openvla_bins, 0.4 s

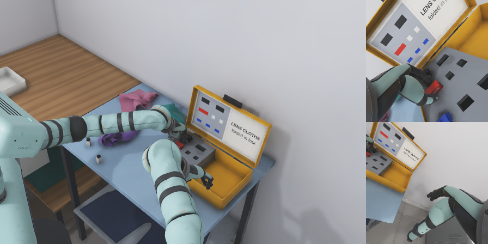R 21 186 1054, -6 76 65, 90 -25 37, 81, tips 13 -10 103, 18 89 104, 3 90 105. L -18 79 1493, -3 75 66, -69 46 -56, 29, tips 13 -18 105, 18 -60 105, 3 -61 105. Base. Camera 1910, 6 -76 -65

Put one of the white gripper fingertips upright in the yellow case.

128 128 128 128 128 128 255 128 128 128 128 128 128 128 128 128 125 108 109 128 128 128 117 128 128 128 128 128 128 128 128 128 128 128 128
